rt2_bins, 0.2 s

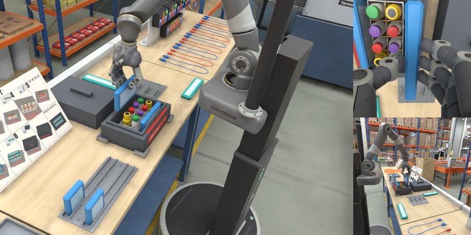R 460 248 224, 4 1 -100, 97 23 4, 16, tips 0 -21 176, 30 18 178, 0 18 178, -30 19 178. Base. Camera -308 1117 965, 39 -69 -61, -81 -57 12

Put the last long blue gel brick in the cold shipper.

0 127 128 124 128 128 126 252 128 128 128 128 128 128 128 128 128 128 128 128 128 128 128
